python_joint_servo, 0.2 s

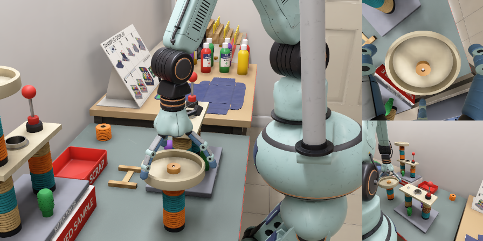R joints -51 21 125 -12 29 -65, 229 307 192, 0 0 -100, -59 81 0, 142, tips 0 -98 136, 85 49 136, -85 49 136. Torso joints 281. Base. Camera -96 1153 706, 31 -86 -40, -94 -34 0
arm.servo_j([-0.894, 0.366, 2.188, -0.204, 0.513, -1.137])
arm.gripper.move(0.142)
arm.move_thumb(0.000, -0.098, 0.136)
arm.move_index(0.085, 0.049, 0.136)
arm.move_middle(-0.085, 0.049, 0.136)
torso.move(0.281)
base.move(0.000, 0.000, 0.000)

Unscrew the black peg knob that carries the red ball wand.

arm.servo_j([-0.870, 0.282, 2.194, -0.177, 0.587, -0.991])
arm.move_thumb(0.000, -0.085, 0.145)
arm.move_index(0.075, 0.043, 0.144)
arm.move_middle(-0.076, 0.044, 0.144)
